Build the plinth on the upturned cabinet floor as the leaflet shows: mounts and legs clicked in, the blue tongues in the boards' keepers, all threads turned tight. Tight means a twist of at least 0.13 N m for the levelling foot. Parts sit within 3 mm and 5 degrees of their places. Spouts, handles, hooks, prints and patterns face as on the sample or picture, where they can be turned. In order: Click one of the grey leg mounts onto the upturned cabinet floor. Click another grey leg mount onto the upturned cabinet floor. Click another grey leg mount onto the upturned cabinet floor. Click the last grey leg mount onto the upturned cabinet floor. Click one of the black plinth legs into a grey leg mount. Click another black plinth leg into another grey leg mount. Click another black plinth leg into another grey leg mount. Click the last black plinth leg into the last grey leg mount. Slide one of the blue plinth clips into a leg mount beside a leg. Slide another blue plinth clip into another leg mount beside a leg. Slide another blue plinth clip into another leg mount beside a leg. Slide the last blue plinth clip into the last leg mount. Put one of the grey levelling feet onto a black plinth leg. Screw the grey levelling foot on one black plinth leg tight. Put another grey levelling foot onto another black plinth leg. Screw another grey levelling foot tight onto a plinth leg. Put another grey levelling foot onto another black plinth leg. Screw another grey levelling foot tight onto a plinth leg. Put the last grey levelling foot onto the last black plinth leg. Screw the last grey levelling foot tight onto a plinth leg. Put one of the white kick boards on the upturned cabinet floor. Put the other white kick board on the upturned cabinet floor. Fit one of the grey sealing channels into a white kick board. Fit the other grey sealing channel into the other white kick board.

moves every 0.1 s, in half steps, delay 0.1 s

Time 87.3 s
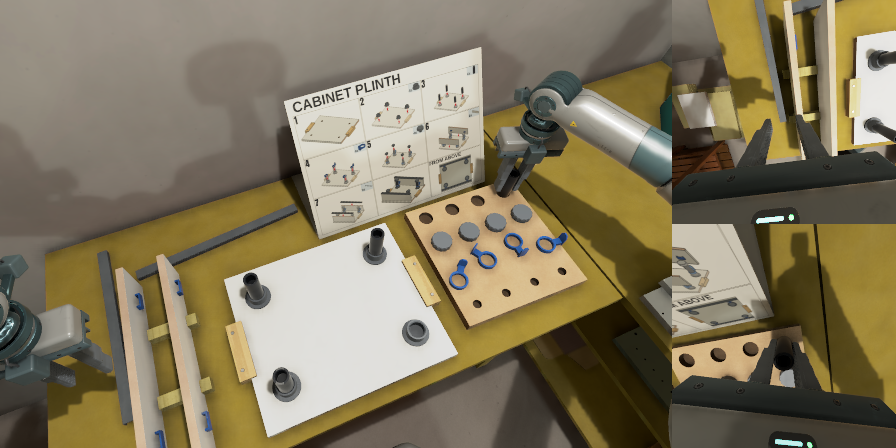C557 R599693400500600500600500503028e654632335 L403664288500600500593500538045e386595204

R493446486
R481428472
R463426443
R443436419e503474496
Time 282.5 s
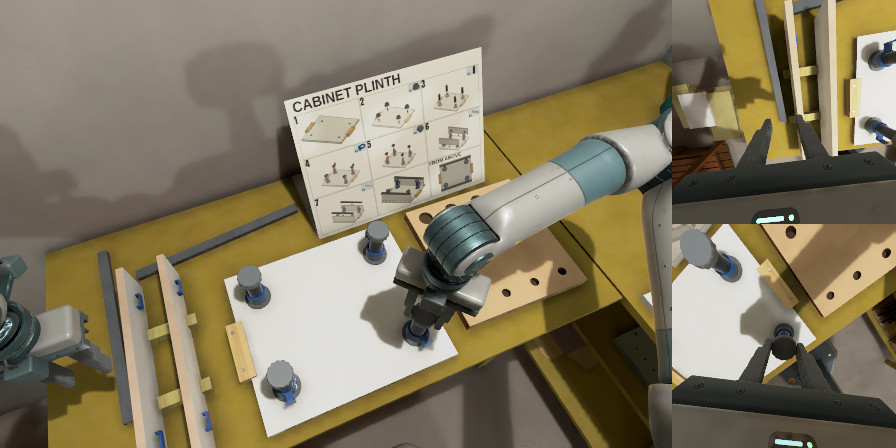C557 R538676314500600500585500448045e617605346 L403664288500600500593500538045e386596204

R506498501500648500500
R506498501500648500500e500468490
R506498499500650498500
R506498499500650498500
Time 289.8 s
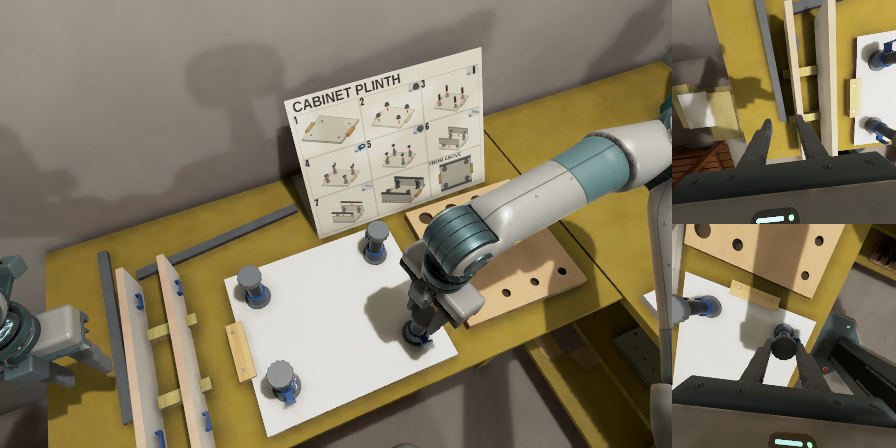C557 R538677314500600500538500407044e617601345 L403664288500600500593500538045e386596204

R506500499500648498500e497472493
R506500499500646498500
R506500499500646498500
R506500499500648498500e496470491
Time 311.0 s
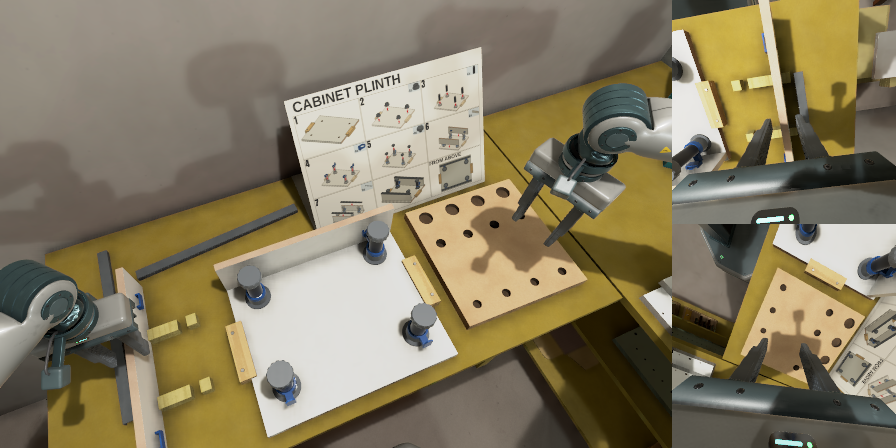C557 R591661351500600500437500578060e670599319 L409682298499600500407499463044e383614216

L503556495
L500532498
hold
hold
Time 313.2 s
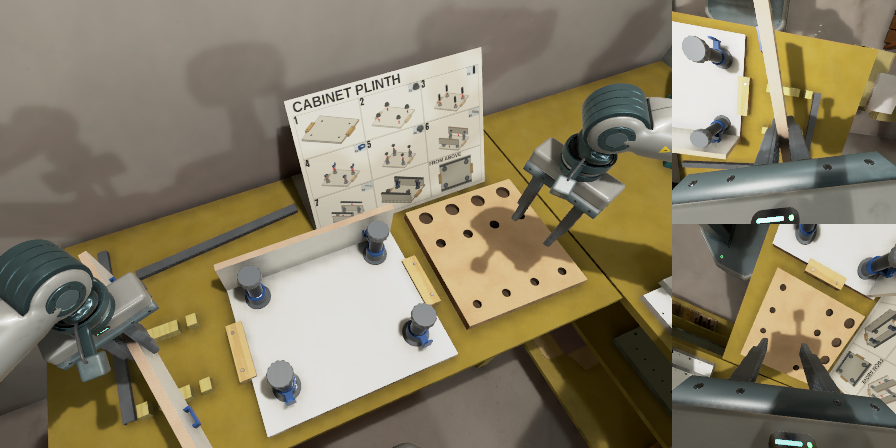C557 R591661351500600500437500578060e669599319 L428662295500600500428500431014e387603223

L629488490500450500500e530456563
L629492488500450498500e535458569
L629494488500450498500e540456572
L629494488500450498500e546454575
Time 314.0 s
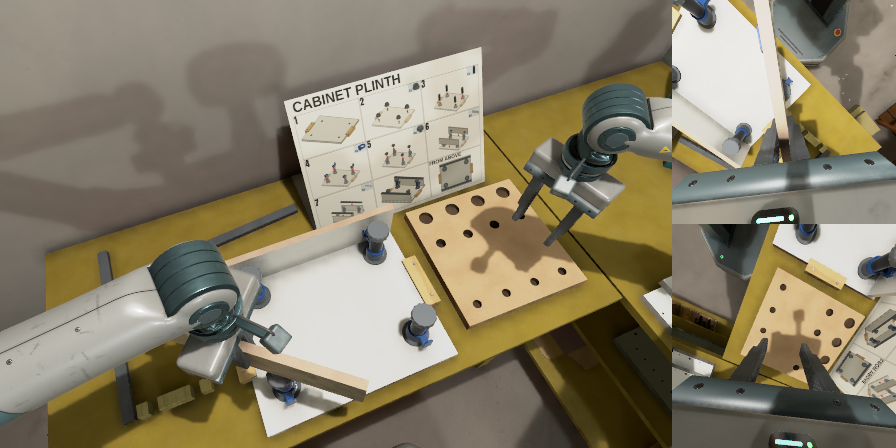C557 R591661351500600500437500578060e669599319 L467659293499600501475500403014e399589242

L629496490500450498500
L629498488500450498500
L627502488500450498500
L625510489500450498500e603454577
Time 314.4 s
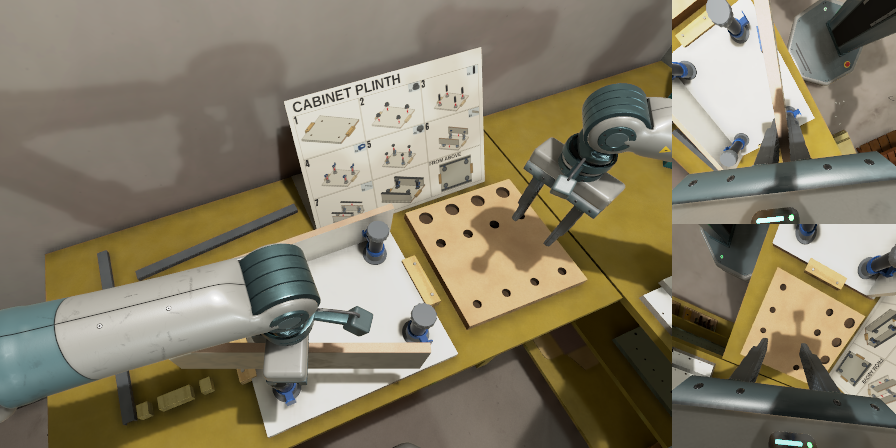C557 R591661351500600500437500578060e669599319 L488659292499600500504501400014e412580256

L617526490500452498500e601466574
L602546491500458498500e596482571
L569570492500472498500e568512565
L538584496e542532556
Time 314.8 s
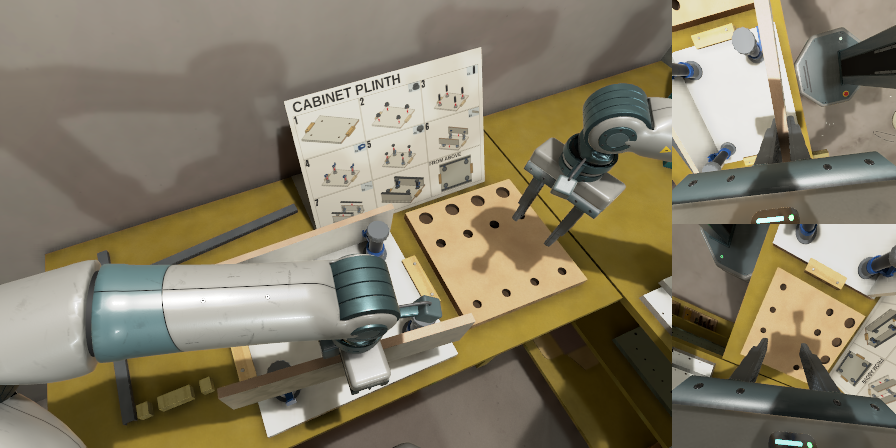C557 R591661351500600500437500578060e669599319 L507663290499600501531501405014e429573268

L515578497e520540543
L503560496e510534529
L501534496e505522517
Le502512509
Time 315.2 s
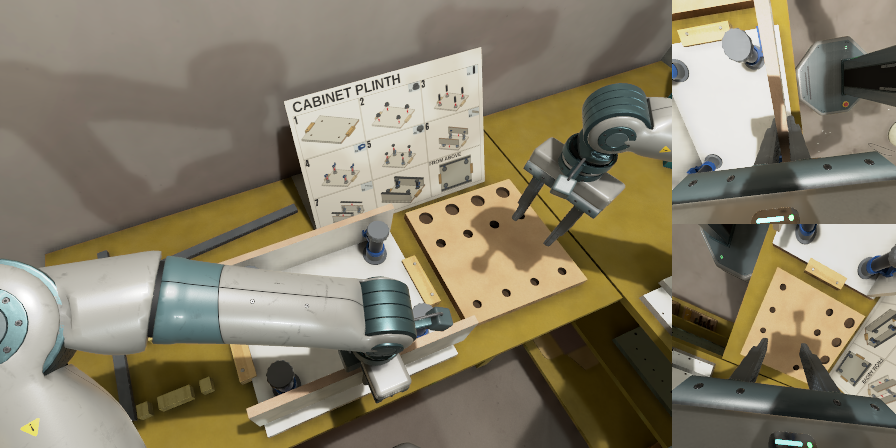C557 R591661351500600500437500578060e669599319 L512676290500600500537500407014e434578276

L500504498500500500500
hold
hold
L498496498
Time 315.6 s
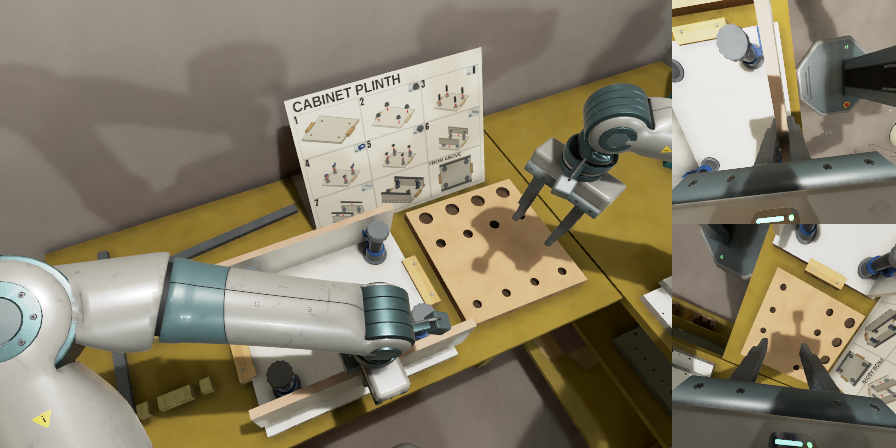C557 R591661351500600500437500578060e669599319 L512678290499600500537500407014e434579277

hold
hold
L497496495
hold
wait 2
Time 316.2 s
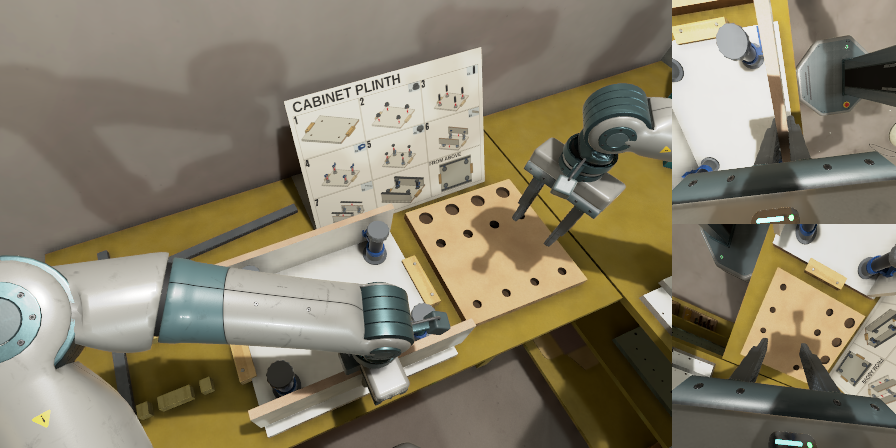C557 R591661351500600500437500578060e669599319 L511678290499600500537500407014e434579277

hold
L500500502
L499506506
L497514505
L497520505
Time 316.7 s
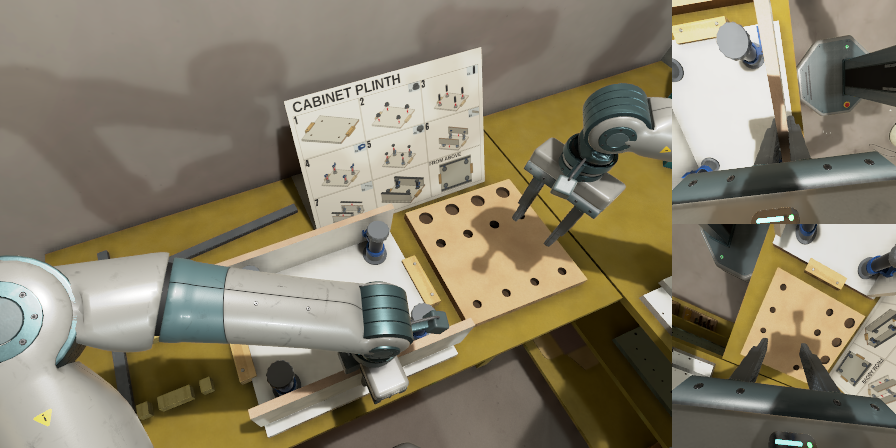C557 R591661351500600500437500578060e669599319 L511679291499600500537500407014e434580277

L498524502
L500524500
L500526498
L498526498e504516511
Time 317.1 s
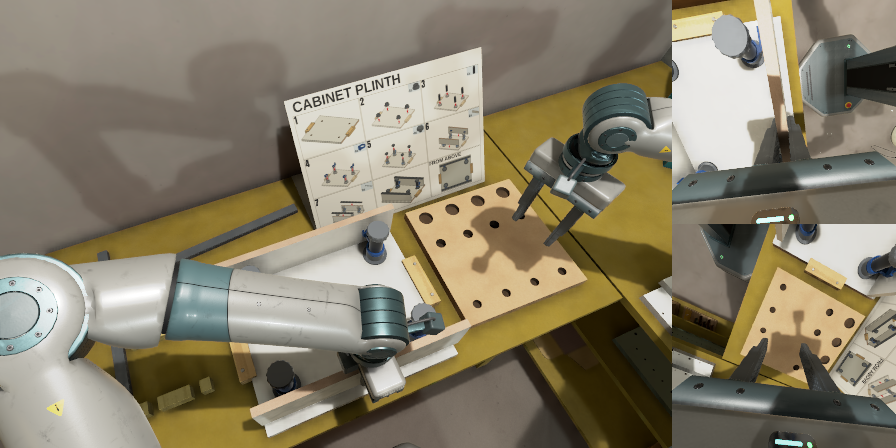C557 R591661351500600500437500578060e669599319 L511684291500600500537500407014e434582279

L499528496e504518511
L499528496e504518511
L498532498500500500500e503522513
L498536498e503526515
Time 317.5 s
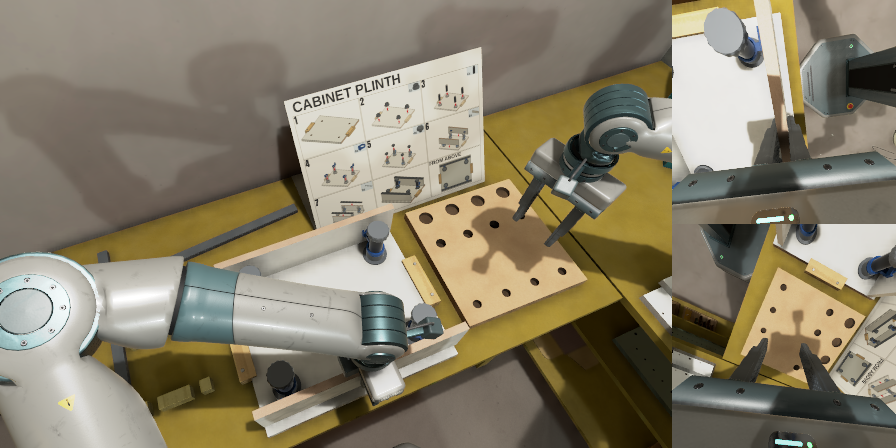C557 R591661351500600500437500578060e669599319 L511687291499600501537501407014e435584280

Le501526513
L498518498
hold
hold
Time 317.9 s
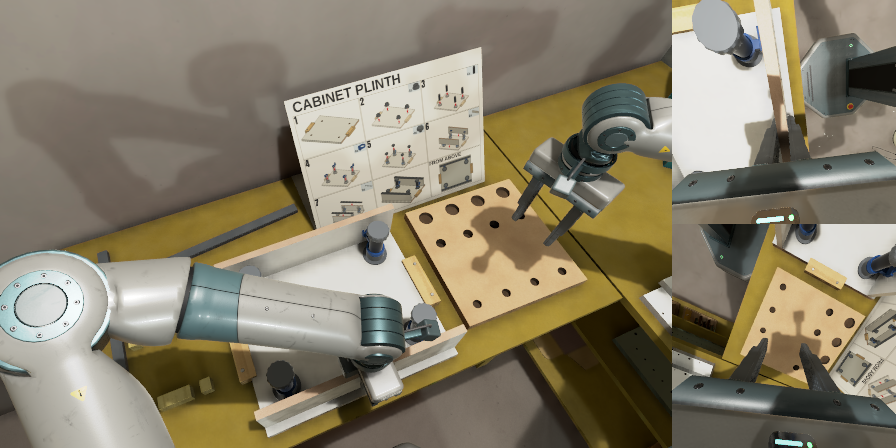C557 R591661351500600500437500578060e669599319 L511691291500600500537500407015e435587282

hold
hold
L496502497
L496500497500500500522
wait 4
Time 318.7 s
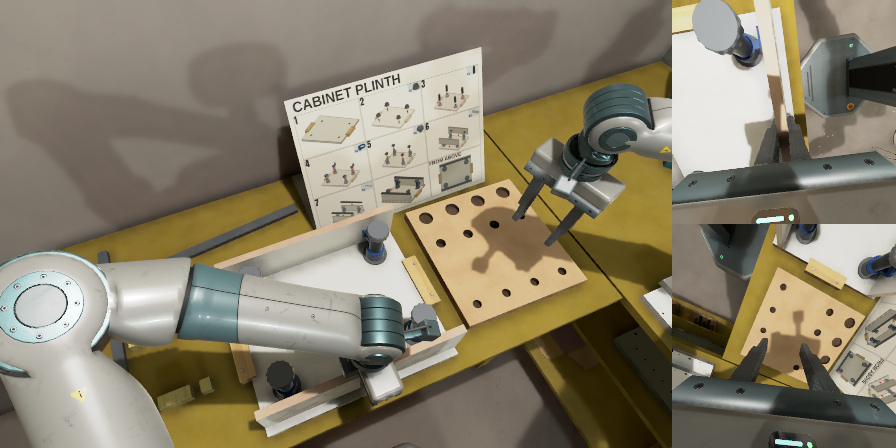C557 R591661351500600500437500578060e669599319 L511691291500600500537500407016e435587282

hold
L499496496
L501484496
L500468498
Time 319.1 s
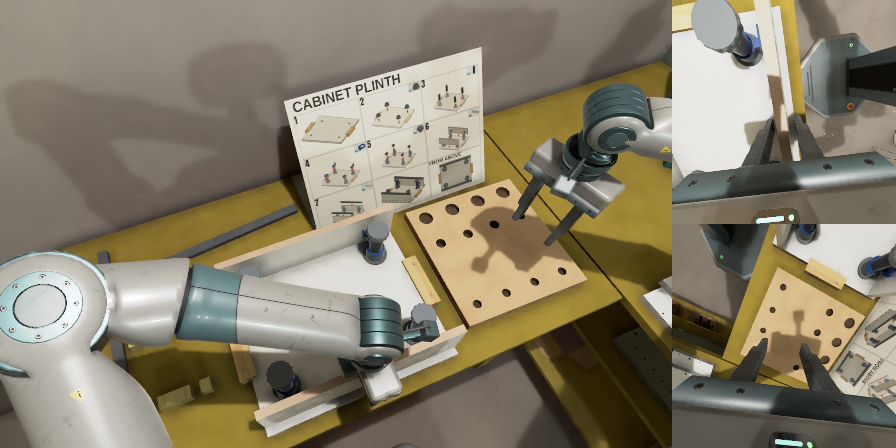C557 R591661351500600500437500578060e669599319 L511691291500600500537500407036e435587282

L498438498
L498414500e489448465
L491402502e482446457
L480406510500498500500e475454454
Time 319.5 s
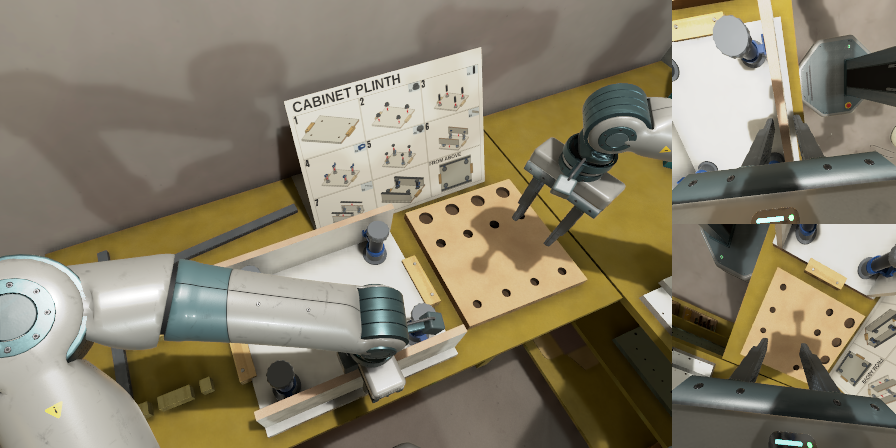C557 R591661351500600500437500578060e669599319 L511681291500600500537500407036e434582278

L449424528e451478449
L421444547e435500448
L395466562500496500500e423520447
L382482567e424532452
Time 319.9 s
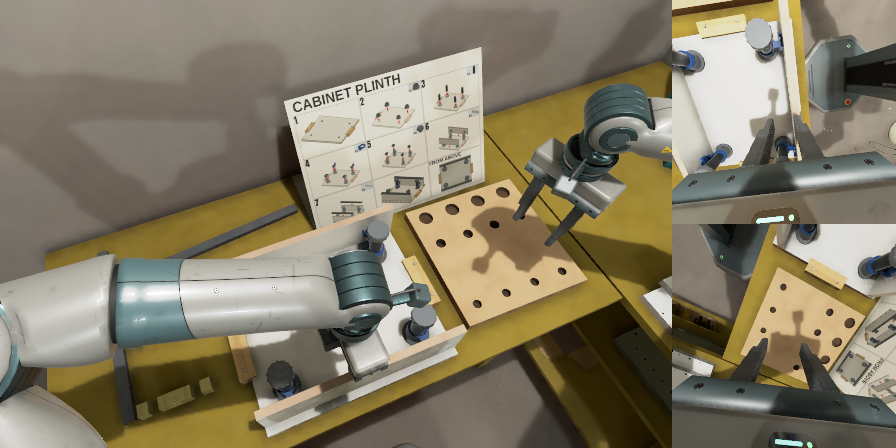C557 R591661351500600500437500578060e669599319 L503669297500600500538500407036e428577270

L377494572500496500500e431538457
L376500574e439538461
L376502574502496502500
L376504574
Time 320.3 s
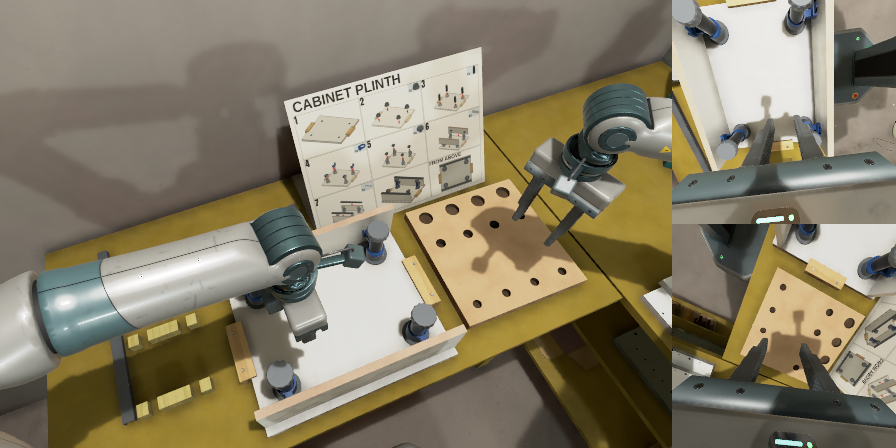C557 R591661351500600500437500578060e669599319 L483667309501600500540499408036e415582262

L374504574502496502500
L374504574e469536483
L374506574502496500500e476532489
L374504574e484528497
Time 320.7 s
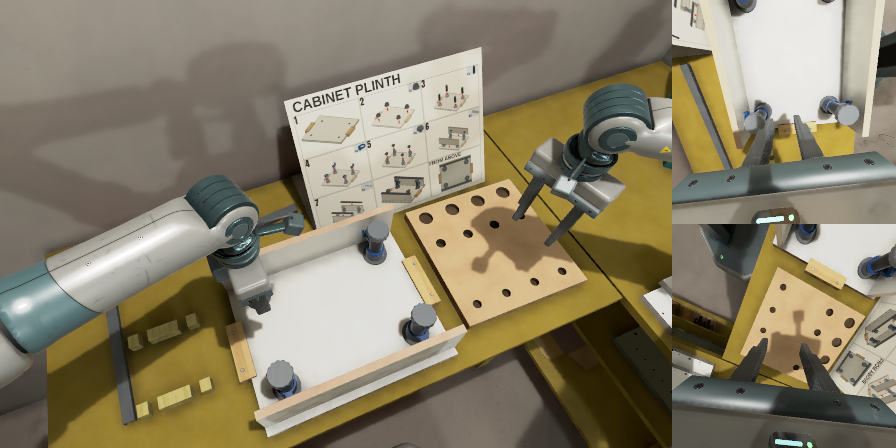C557 R591661351500600500437500578060e670599319 L463668322500600500542499409036e408588258

L374504574502496500500
L376504574502496502500
L376504576
L376504576502496502500e510530531
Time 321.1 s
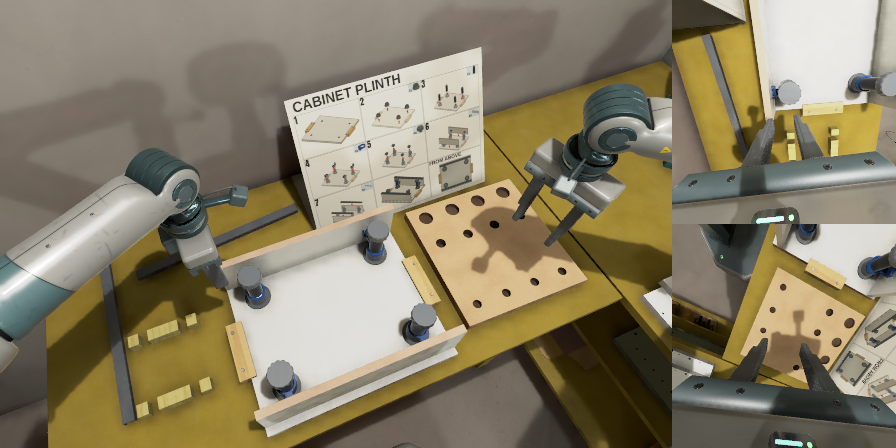C557 R591661351500600500437500578060e670599319 L442669334501600499543499410036e406593257

L378510577e517528536
L380518575502496502500
L385536572
L394554566502496502500
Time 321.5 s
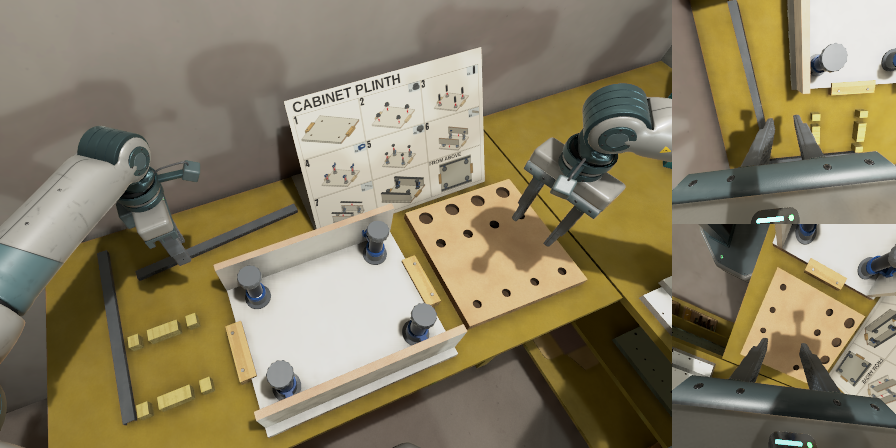C557 R591661351500600500437500578060e670599319 L420672348501600499545499411036e408600264

L416578552
L439590536
L465582521e513552525
L483562511
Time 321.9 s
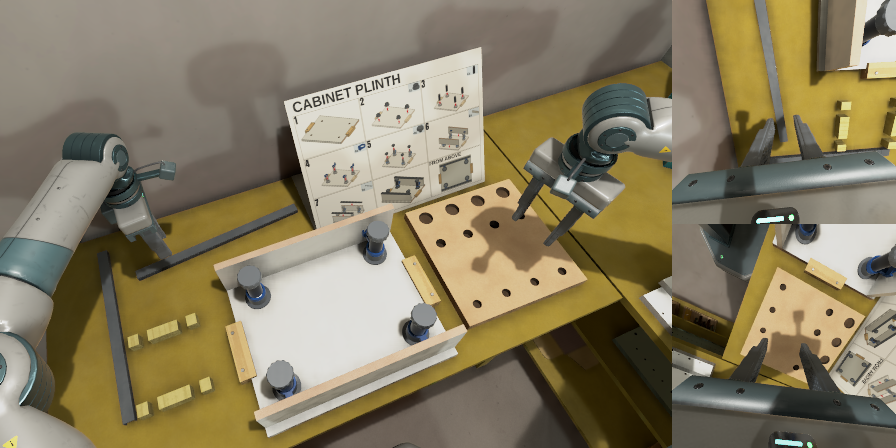C557 R591661351500600500437500578060e670599319 L409684355501600499547499411036e411608270

L495534503
L500516500
hold
hold
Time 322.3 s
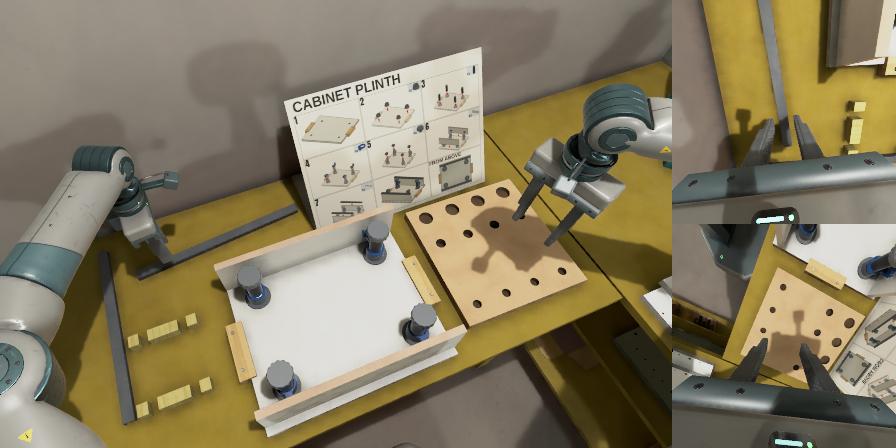C557 R591661351500600500437500578060e670599319 L408690356500600500546500411036e411612271

hold
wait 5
L502498498
hold
hold
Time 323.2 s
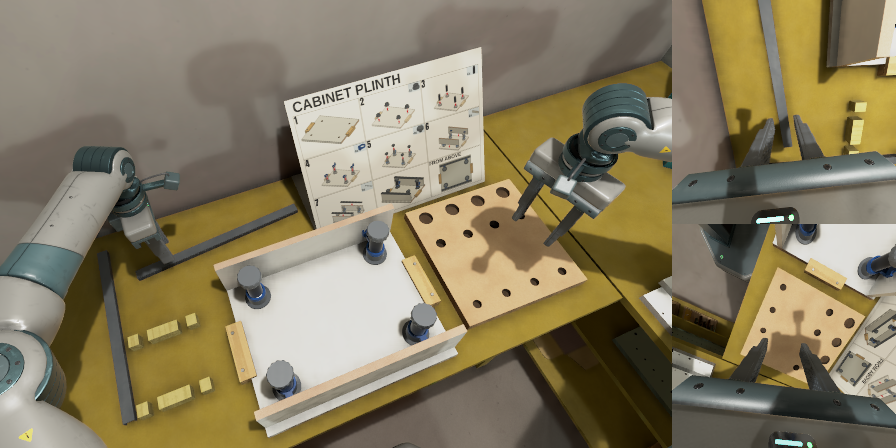C557 R591661351500600500437500578060e670599319 L408690356500600500546500411036e411612271

hold
hold
L508500502
L521502508
L543504521
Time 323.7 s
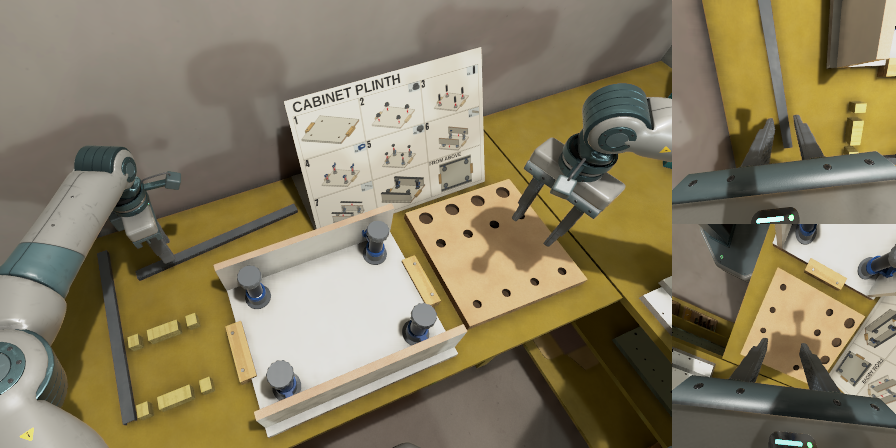C557 R591661351500600500437500578060e670599319 L408690357500600500546500411036e412612271

L563508532
L585512544e555510550
L598518551e565516559
L596528551e569520559
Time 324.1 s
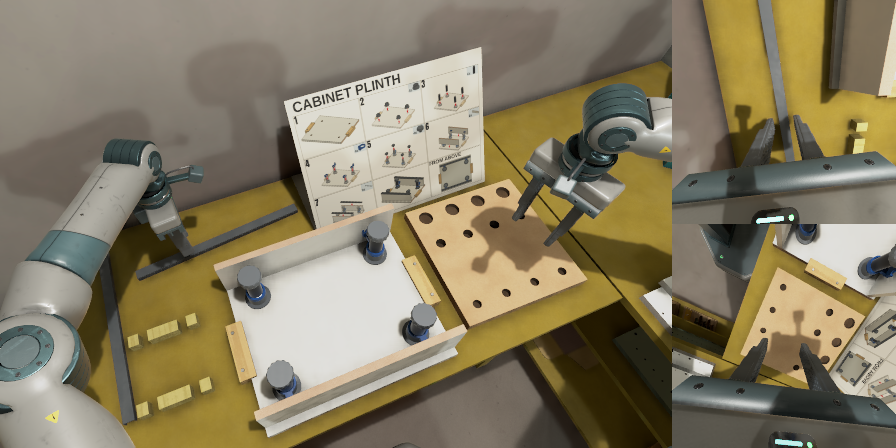C557 R591661351500600500437500578060e670599319 L419692362500600500546500411036e416614276

L583538542
L554542528
L530540514
L509534504
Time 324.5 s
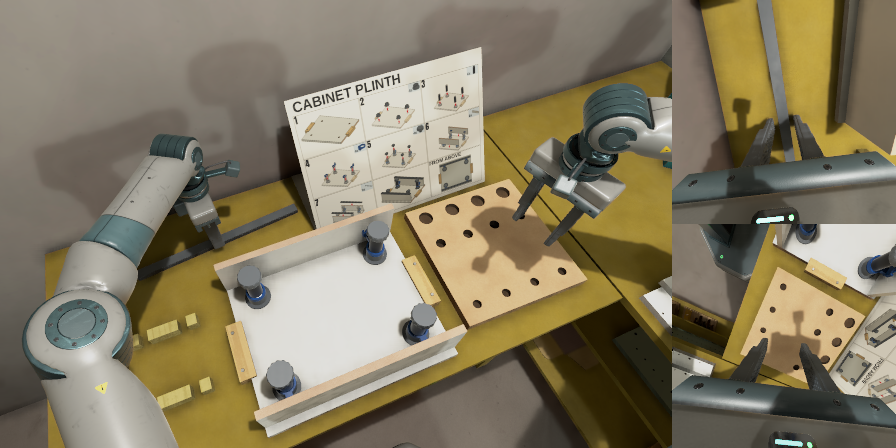C557 R591661351500600500437500578060e670599319 L431698369500600499546500411036e426617285

L502528498
hold
L501508496
hold
